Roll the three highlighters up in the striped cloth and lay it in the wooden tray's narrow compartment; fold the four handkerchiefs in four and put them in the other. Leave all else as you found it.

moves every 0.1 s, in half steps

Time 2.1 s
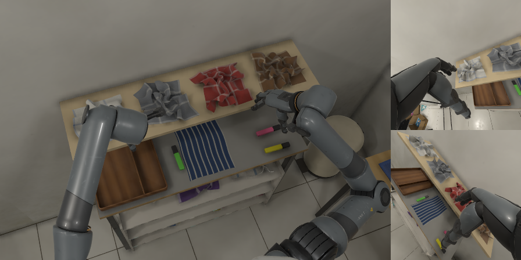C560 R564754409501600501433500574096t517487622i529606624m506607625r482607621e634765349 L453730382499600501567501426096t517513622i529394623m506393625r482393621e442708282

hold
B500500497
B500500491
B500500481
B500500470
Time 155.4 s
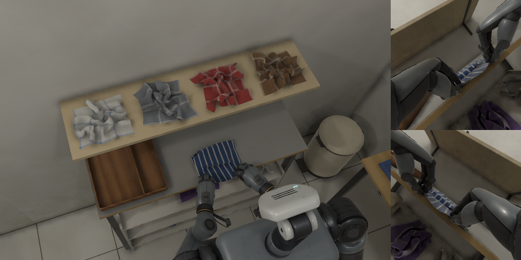C560 R553867409457574552453433558000t515539625i524550625m506551626r487548621e628821299 L522867398501574568499568426000t517461624i524444624m506446625r487451621e477825276

Rt504526490 Lt500496500i500504500m500505500
Lt500495500i500505500m500505500
Lt500494500i500505500m500505500
L500500500t500493499i499506499
L500500500497500501500t500491497m500504498
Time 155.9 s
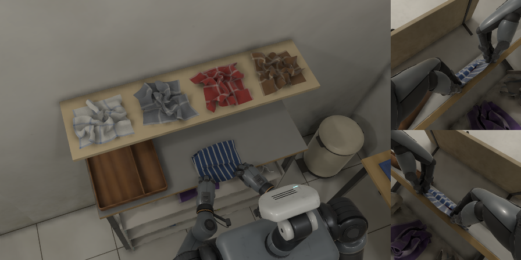C560 R553867409457574552453433558000t515539625i524550625m506551626r487548621e629821299 L522867398501574567499567426000t517461625i524446626m506450626r487452621e477825276

R500494500499500497500 L499496502t501482494i499511496m500507497
R501488503497500497500 L499490502496500499500t503475490i499515494m500509495
R499482504495500496500 L501484504492500499500t503474490i499515494
R497478508494500494500 L501478504489500500500t503477492i499513495m500508496
R497474509492500493500 L499474508489500500500i499514495
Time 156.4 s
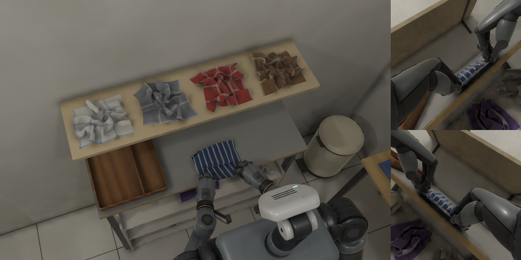C560 R553863410461578548450438561000t515539625i524550625m506551626r487548621e628821299 L522863399500579562499562421000t516459625i524446626m506450626r487452621e484826272

R496476511492500493500 L499476510489500500500t503477491e539506491
R495478513492500493500 L495476513489500500500t503476490i499516494m500509495e518506504
R495478515490500492500 L495480515489500500500t503475490e491504518
R494482517490498492500 L494484517489500502500e473502529
R493484519492498493500 L494486517489500502500t502481494i499511496m500507497e468500535
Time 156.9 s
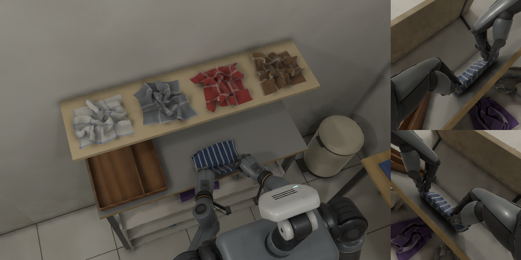C560 R551858414466585541446447565000t515539625i524550625m506551626r487548621e626823303 L520858403500585553499553415000t516459625i524447626m506450626r487452621e485827275

R493486519492500493500e501512532 L495486520489500500500t502486496i499508497m500506497e468500537
R493486521492500493500e503512535 L493488521489500500500e471500539
R492488523492500493500e498512535 L493488521489500500500i499509497e476500538
R492490523494500494500e494512534 L492490523489500500500e480500538
R492494523494500494500e492512533 L492494523491500501500
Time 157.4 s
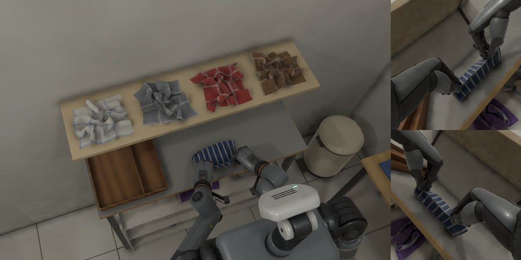C560 R549855419472589535443455569000t515539625i524550625m506551626r487548621e626827312 L518855409500590544499544410000t516459625i524447626m506450626r487452621e478827285

R492494523493500495500e492510533 L492494523491500501500
R490494522495500496500e497508537 L492494523492500499500
R492496523495500496500e503508539 L491494525494500500500
R492498523495500496500e504506542 L491496525494500500500
R491496525495500496500e504504542 L492496523494500500500
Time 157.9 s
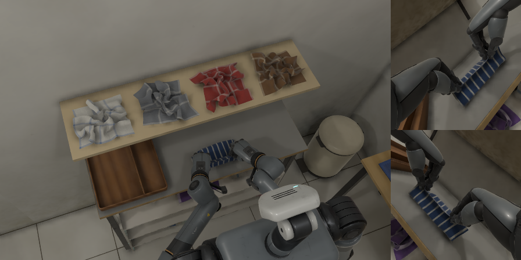C560 R547854426475592530441461571000t515539625i524550625m506551626r487548621e625829322 L516854415501592538499538408000t516459625i524447626m506450626r487452621e475826295

R492496523495500496500e499504538 L492496523496500501500
R492498523495500496500e494504534 L492498523496500501500
R490498522497500497500 L492496523496500501500
R492498523497500497500 L491498525494500500500
R492500523497500497500 L491500525494500500500
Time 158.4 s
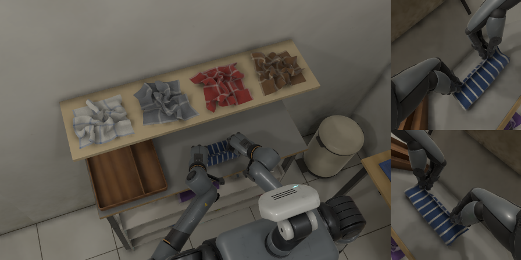C560 R545853432478594526440466573000t515539625i524550625m506551626r487548621e624830332 L514854421501594533499533406000t516459625i524447626m506450626r487452621e473825302

R491500525497500497500 L491498525496500501500
R492500523497500497500 L490500522496500501500
R492500523497500497500 L492500523
R492502523497500497500 L492500523497500501500
R492502523497500497500 L492500523496500501500
